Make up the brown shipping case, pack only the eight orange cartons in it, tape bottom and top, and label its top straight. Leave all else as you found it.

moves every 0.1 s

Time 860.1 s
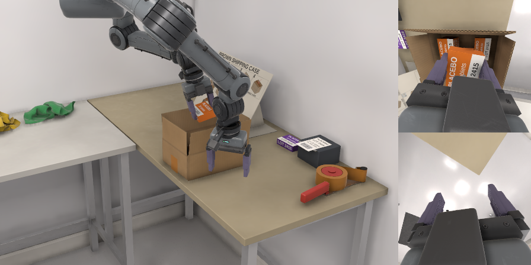C524 R520695608504599513595500469094e482576556 L502693709525597498409523465065e424637772

L497543499495491510500
L497551499494489512500
L495550498495490512500
L491545496496493508500
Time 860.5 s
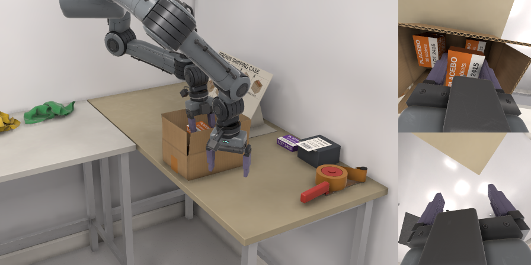C524 R520696608504599513595500469094e482576556 L500714708509599493413505451065e422640759

L488541493498495504500
L486540493499498502500
L488538493
L493530496
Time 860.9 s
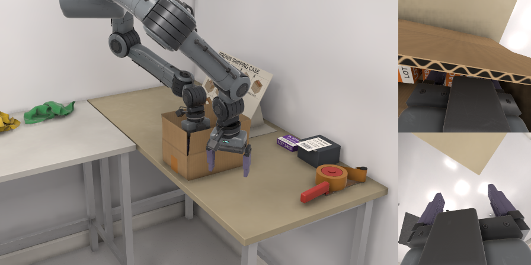C524 R520696608504599513595500469094e482576556 L495733705505599491415500447065e426640758

L498521499500500500509
L500510500
hold
hold
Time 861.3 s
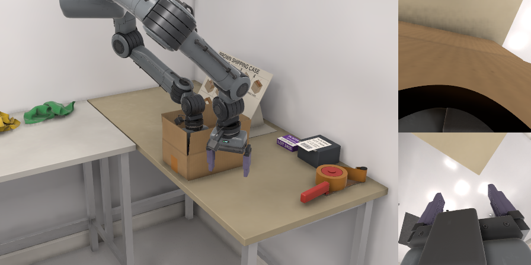C524 R520695608504599513595500469094e482576556 L494738705505599491415500447074e429640757

L500497501
L501481501
L502464501
L508459505
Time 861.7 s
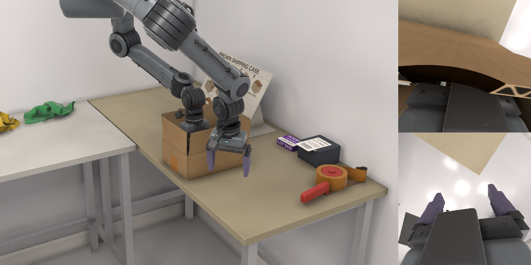C524 R520696608504599513595500469094e482576556 L494730705505599491415500447074e425640759

L514459508501500499500
L515460508502502497500
L511461506503505495500
L507461504504508492500
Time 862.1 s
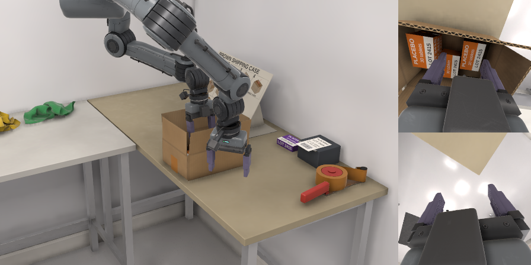C524 R520696608504599513595500469094e482576556 L500712708510599493413505450074e421640759

L505461502505509490500
L503461501505509490500
L502463505504509490506
L498478524503506494500
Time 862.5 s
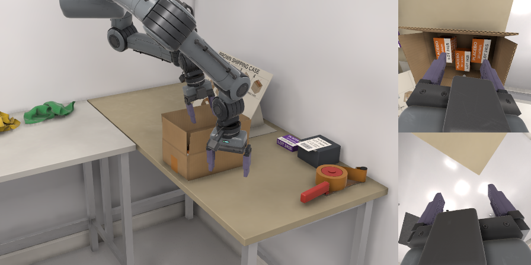C524 R520695608504599513595500469094e482576556 L502694709525597498409522464074e423637771

L494494545
L491500553
L492500554
L493500554
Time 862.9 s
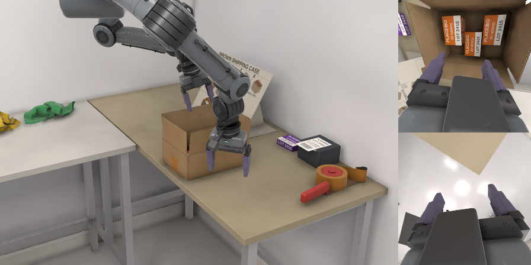C524 R520696608504599513595500469094e482576556 L498693731526597498409524466080e407634772

L493500554e475496490
L493501555e484496494
L493502555e490497499
L493509549499499501500
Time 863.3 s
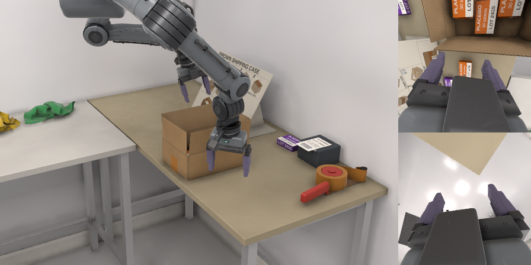C524 R520696608504599513595500469094e482576556 L495693755526597498409524466080e399632769

L493518543499497503500
L494530536498496506500
L495541530497494507500
L495546527497493508500
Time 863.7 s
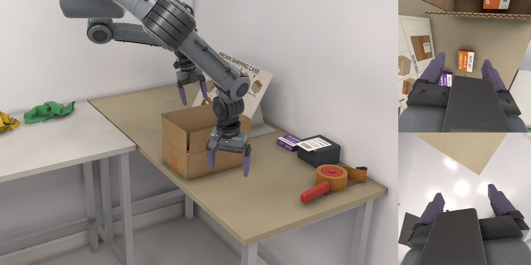C524 R520695608504599513595500469094e482576556 L492706772519598496410515459080e401631774

L494547525497493509500e521505504
L495547525497493508500e524505503
L495544523497494507500e525504505
L496526515498497505500
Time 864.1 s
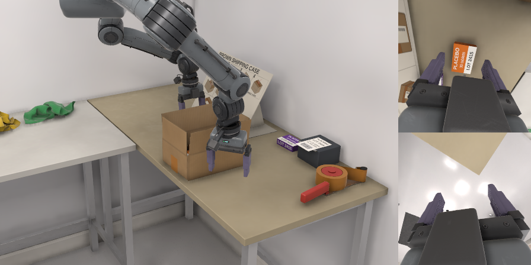C524 R520695608504599513595500469094e482576556 L489727783507599491413502450080e412633777

L498508504
hold
hold
L501518501500499500500
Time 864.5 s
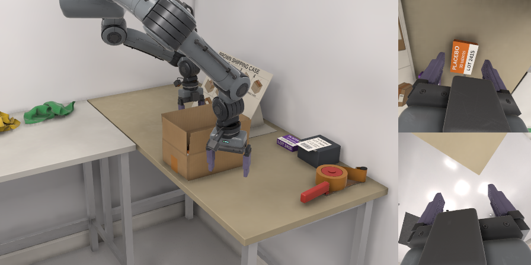C524 R520696608504599513595500469094e482576556 L488729784505599491414500450080e413633777

L501535501
L500532500
L500521500
L500517500
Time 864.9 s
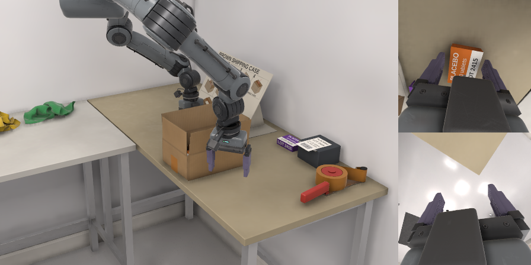C524 R520695608504599513595500469094e482576556 L489742784505599491414500449080e419634777

L500516500
L500510500
hold
hold
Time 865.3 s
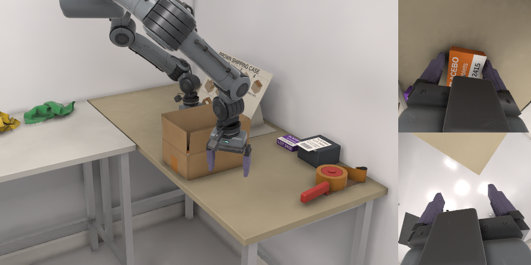C524 R520695608504599513595500469094e482576556 L489747784505599491414500449080e422634777

L499500500501500500497
L499500500501500500496
L500500500500500500500
hold
